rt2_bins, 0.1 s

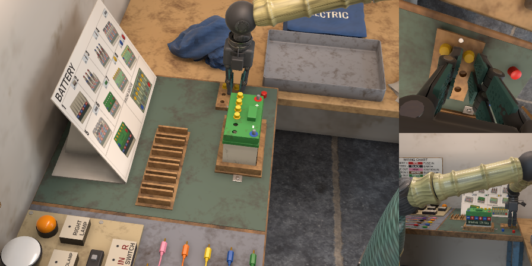R 740 -446 36, 0 0 -100, -91 -42 0, 21. Camera 124 715 1133, 38 -60 -70, -83 -55 2

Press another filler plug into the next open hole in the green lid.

0 128 128 128 128 128 128 208
